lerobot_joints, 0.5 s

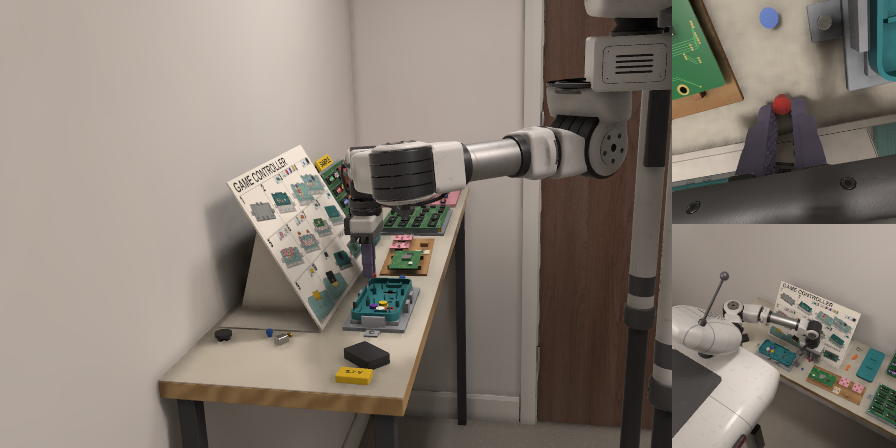R joints -46 90 97 120 93 84 105, 649 -95 24, 0 0 -100, -2 100 0, 14. Torso joints 672. Base. Camera 328 1249 483, 27 -93 -25, -96 -26 -6
{"j1.pos": -46.3, "j2.pos": 90.4, "j3.pos": 97.3, "j4.pos": 119.6, "j5.pos": 93.0, "j6.pos": 83.7, "j7.pos": 105.4, "grip.pos": 13, "t1.pos": 671.6, "forward.pos": 0.0, "left.pos": 0.0, "turn_left.pos": 0.0}

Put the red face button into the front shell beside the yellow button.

{"j1.pos": -53.1, "j2.pos": 94.3, "j3.pos": 91.7, "j4.pos": 124.0, "j5.pos": 87.3, "j6.pos": 86.3, "j7.pos": 93.0, "grip.pos": 11, "t1.pos": 671.6, "forward.pos": -0.1, "left.pos": 0.0, "turn_left.pos": 0.0}
